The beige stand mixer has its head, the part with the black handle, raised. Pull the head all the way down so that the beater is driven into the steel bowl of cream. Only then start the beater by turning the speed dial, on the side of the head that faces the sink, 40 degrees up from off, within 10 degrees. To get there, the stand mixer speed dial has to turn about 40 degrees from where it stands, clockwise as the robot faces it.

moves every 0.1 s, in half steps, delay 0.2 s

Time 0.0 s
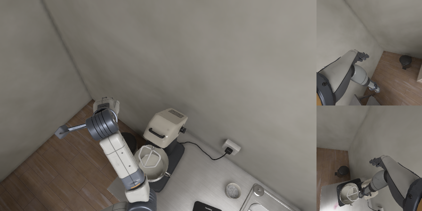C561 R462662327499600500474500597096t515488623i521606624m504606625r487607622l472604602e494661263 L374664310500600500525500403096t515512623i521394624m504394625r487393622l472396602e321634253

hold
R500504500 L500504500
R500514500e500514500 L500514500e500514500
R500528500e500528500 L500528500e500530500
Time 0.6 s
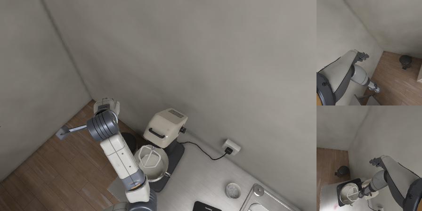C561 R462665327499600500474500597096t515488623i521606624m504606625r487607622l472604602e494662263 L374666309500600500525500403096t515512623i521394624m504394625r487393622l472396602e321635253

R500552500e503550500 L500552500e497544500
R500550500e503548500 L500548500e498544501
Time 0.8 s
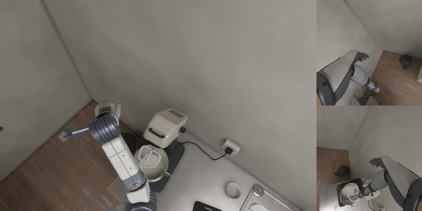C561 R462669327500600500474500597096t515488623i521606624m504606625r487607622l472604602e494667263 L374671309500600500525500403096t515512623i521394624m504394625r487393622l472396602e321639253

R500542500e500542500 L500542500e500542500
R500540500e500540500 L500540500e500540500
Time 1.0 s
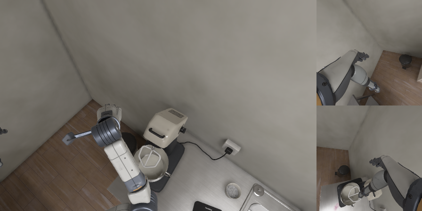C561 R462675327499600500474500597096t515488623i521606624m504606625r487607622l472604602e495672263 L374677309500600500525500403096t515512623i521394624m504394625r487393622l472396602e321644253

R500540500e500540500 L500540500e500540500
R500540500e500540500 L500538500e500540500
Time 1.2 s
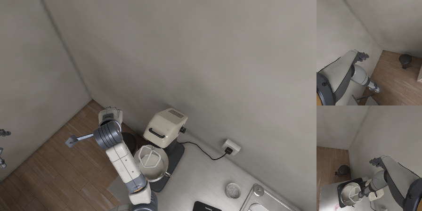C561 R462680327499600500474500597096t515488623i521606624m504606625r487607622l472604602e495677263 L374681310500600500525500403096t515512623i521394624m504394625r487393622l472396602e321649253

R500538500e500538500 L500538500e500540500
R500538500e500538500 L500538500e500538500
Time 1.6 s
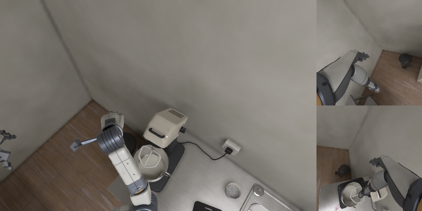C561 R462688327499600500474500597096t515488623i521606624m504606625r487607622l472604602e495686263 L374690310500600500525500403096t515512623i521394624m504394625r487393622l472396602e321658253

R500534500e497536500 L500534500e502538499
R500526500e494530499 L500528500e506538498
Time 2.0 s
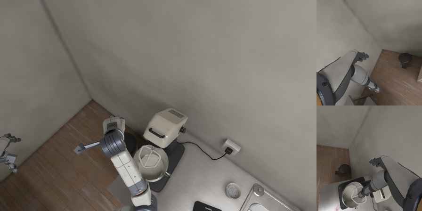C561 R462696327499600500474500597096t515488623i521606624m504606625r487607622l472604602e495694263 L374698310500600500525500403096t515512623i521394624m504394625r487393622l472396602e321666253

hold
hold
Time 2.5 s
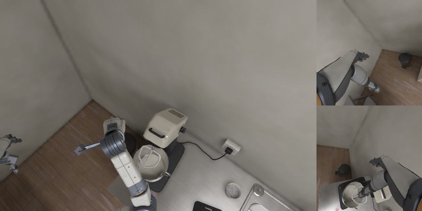C561 R462697327500600500474500597096t515488623i521606624m504606625r487607622l472604602e494696263 L374698309500600500525500403096t515512623i521394624m504394625r487393622l472396602e321669253

R526510497517506512500t500511501l500492504
R537514499524510517500t500513500i500488500m500488500r500489500l501493503
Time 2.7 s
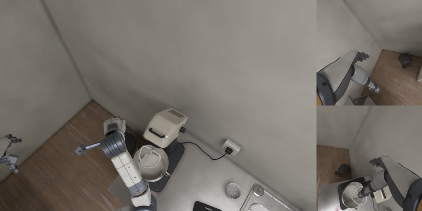C561 R462697327499600501475498597096t515488623i521605624m504606625r487606622l472604603e494697263 L374699310500600500525500403096t515512623i521394624m504394625r487393622l472396602e321669253

R543516499526512517500t500511500i500489500m500488500r500488500l501489503
R544518498528514519500t500513500i500488500m500488500r500488500l500487502
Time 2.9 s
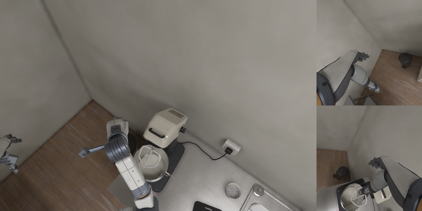C561 R465698327495600508477491597083t515497624i521595626m504597625r488597622l472597606e497702262 L374699310500600500525500403096t515512623i521394624m504394625r487393622l472396602e321669253

R545518495528514519500t500514500i500488500m500488500r500488500l499488501
R548520496526514517500t500512500i500489500m500488500r500488500
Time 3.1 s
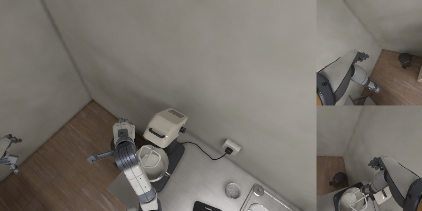C561 R469700327489598518482480596071t515504624i521590625m504591625r488591622l473591609e499712262 L374699309500600500525500403096t515512623i521394624m504394625r487393622l472396602e321669253

R550520496528514516500t500504500i500498500m500499500r500494500l500498499
R549520494528514516500t501516497i500492499m500495499r500495500l500497499
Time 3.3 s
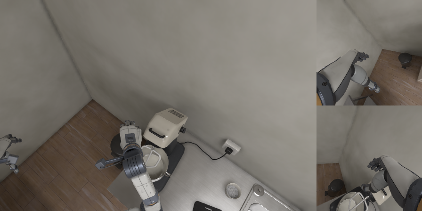C561 R474702327483594529489469594055t515512624i521581626m504583625r488583622l473581610e500723263 L374699310500600500525500403096t515512623i521394624m504394625r487393622l472396602e321669253

R551520493528514516500t500499500i500499500m500499500
R552522495528516516500t501513498i500490499m500493499r500498500
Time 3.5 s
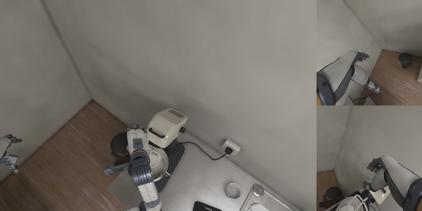C561 R479704327478589540497458591044t515517624i521576626m504577625r488577622l472579610e498734264 L374699310500600500525500403096t515512623i521394624m504394625r487393622l472396602e321669253

R555524495527518515500t499495501i500501500m500497500
R556528497528518513500i500501500
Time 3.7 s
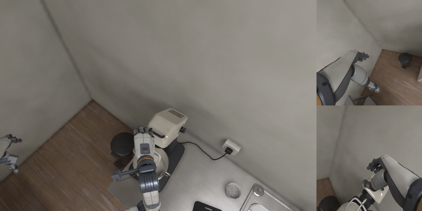C561 R485706327475582551505449586035t516524623i521573625m504576625r488576622l473576609e495743265 L374699310500600500525500403096t515512623i521394624m504394625r487393622l472396602e321669253

R554528498528516513500
R551530503527516512500
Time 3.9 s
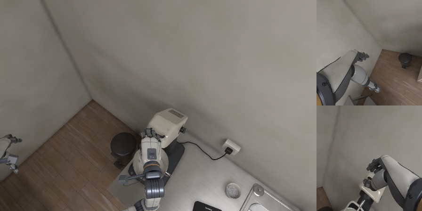C561 R491708327474575561514440579031t516526623i521570625m504573625r488575622l472576609e491752266 L374699310500600500525500403096t515512623i521394624m504394625r487393622l472396602e321669253

R540530512526516510500
R525528516522514508500
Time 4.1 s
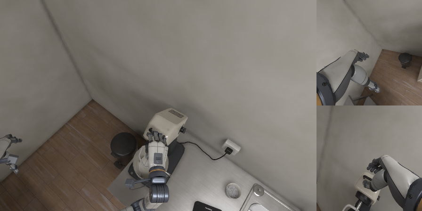C561 R497711327474566570522433571038t515520624i521574625m504573625r488575622l472576609e487759266 L374699310500600500525500403096t515512623i521394624m504394625r487393622l472396602e321669253

R511520514517510505500
R503510510510504503500
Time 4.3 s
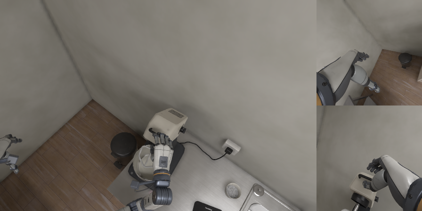C561 R501714329476558578529427562039t515520624i521574625m504573625r488575622l472576609e481765267 L374699309500600500525500403096t515512623i521394624m504394625r487393622l472396602e321669253

R499504506504502502500
hold
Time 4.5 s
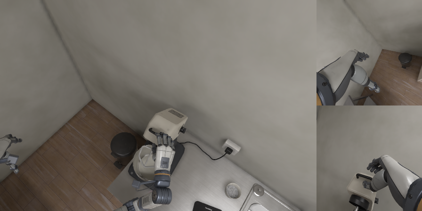C561 R503716330478552583533424556039t515520624i521574625m504573625r488575622l472576609e477769268 L374699310500600500525500403096t515512623i521394624m504394625r487393622l472396602e321669253

hold
R496506514t500505500i500496500m500496500r500495500l500494500
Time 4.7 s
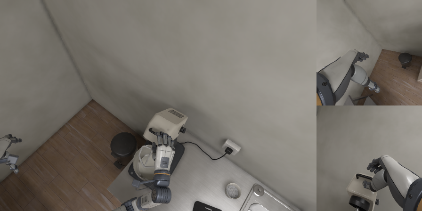C561 R503716331478550584534423554039t515520624i521574625m504573625r488575622l472576609e476770268 L374699310500600500525500403096t515512623i521394624m504394625r487393622l472396602e321669253

R494514528
R491520537i500495500m500496500r500495500l500494500
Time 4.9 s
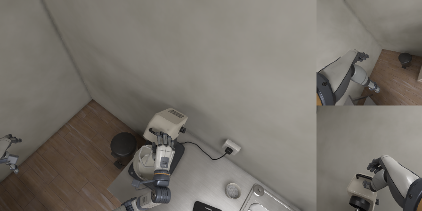C561 R503716331479550584534423554039t515520624i521574625m504573625r488575622l472576609e475770268 L374699310500600500525500403096t515512623i521394624m504394625r487393622l472396602e321669253

R491520537t500504500i500496500m500496500r500495500l500495500
R494516528502500499500t500503500i500496500m500496500r500495500l500495500
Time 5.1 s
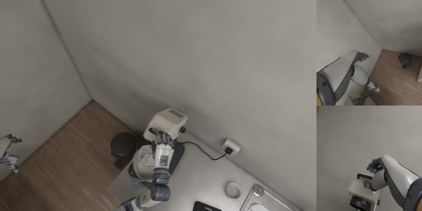C561 R502718334478550584534423554033t515523624i521571625m504571625r488571622l472571609e474770269 L374699309500600500525500403096t515512623i521394624m504394625r487393622l472396602e321669253

R496510518t500504500i500495500m500496500r500495500l500495500
R498504507t500504500i500495500m500496500r500494500l500495500
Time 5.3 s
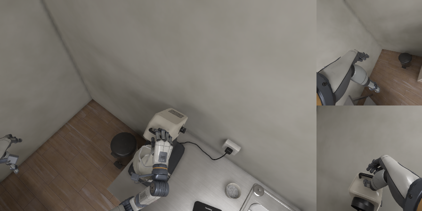C561 R502720338478550584534423554029t515525624i521569625m504569625r488569622l472569609e473771269 L374699310500600500525500403096t515512623i521394624m504394625r487393622l472396602e321669253

Rt500504500i500495500m500496500r500495500l500495500
Rt500504500i500495500m500496500r500494500l500496500
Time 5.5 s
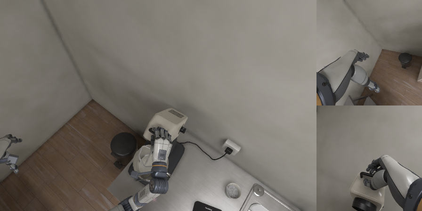C561 R501721340479549584534423554024t515527624i521566625m504566625r488565622l472566609e472772270 L374699310500600500525500403096t515512623i521394624m504394625r487393622l472396602e321669253

Rt500504500i500495500m500496500r500495500l500496500
Rt500504500i500495500m500496500
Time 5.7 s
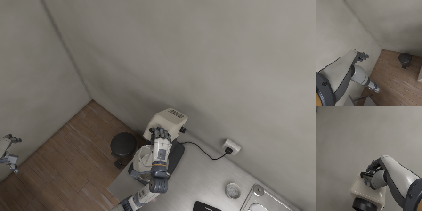C561 R501721341479549584534423554019t515529624i521563625m504564625r488562622l472562609e472772270 L374699310500600500525500403096t515512623i521394624m504394625r487393622l472396602e321669253

Rt500504500i500499500m500496500
Rt500504500m500496500e493498513
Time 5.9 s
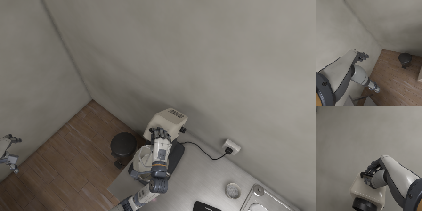C561 R501721340479549584534423554014t515532624i521560625m504561625r488559622l472560609e472772270 L374699310500600500525500403096t515512623i521394624m504394625r487393622l472396602e321669253

Rt501506498i500494498m500499499r500497500l501497500e480496533
Rt502516494i499488496m500498498e473492547
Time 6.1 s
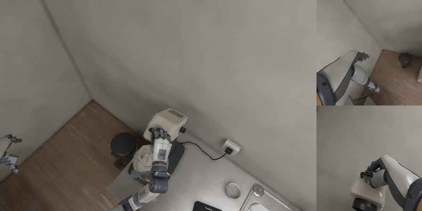C561 R501721340479549584534423554010t515534624i521559626m504559625r488557622l472559609e472772270 L374699310500600500525500403096t515512623i521394624m504394625r487393622l472396602e321669253

Rt502520491i499486495m500497498e471486548
R500500500t503522490i499485494m500496498l500499500e472482545
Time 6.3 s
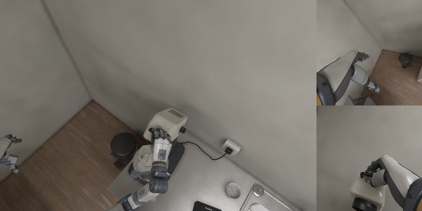C561 R501721340479549584534423554007t515536624i521560626m504557625r488556622l472558609e470772273 L374699309500600500525500403096t515512623i521394624m504394625r487393622l472396602e321669253

Rt503524488i499483493m500496498e473480544
R500502497t504525489i499482493m500496499r500497500l500499500e476482537
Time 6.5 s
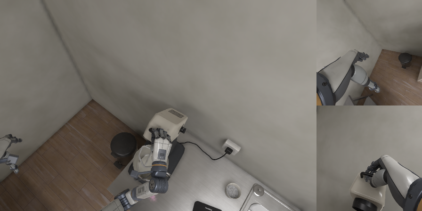C561 R501721341479549584534423554004t515538623i521558625m504556623r488555622l473556609e466770278 L374699310500600500525500403096t515512623i521394624m504394625r487393622l472396602e322669253

R495506491502500499500t503524489e479494519
R490514480506500498500t503522490m500497499
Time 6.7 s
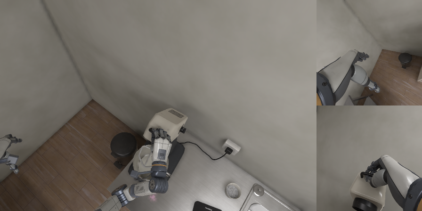C561 R501721341479549584534423554003t515539623i521558625m504554623r488555622l472556609e463768283 L374699309500600500525500403096t515512623i521394624m504394625r487393622l472396602e322669253

R480528465511498494500t503519492i500484494l501498499
R469542451514498492500t503514494i500485495m501498499r500497499l501497499
